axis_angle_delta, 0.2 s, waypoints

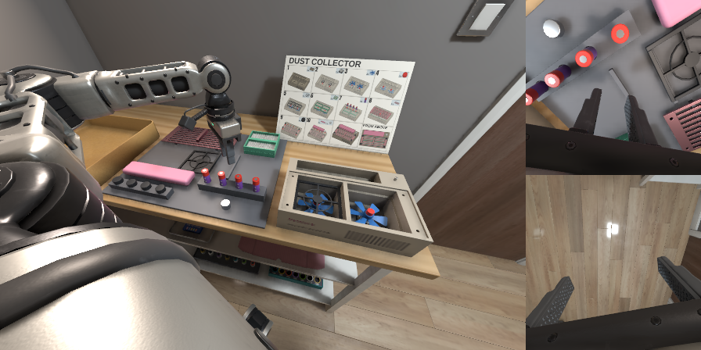R 398 -479 1091, 0 1 -100, 77 64 0, 110. L 367 376 908, 0 -1 -100, 37 93 -1, 32. Base. Head 37 44. Camera 105 50 1223, 57 44 -69, 61 -79 0

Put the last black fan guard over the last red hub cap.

left position: -0.9 5.9 -0.8; rotation: 0.99 0.10 0.04 0.3
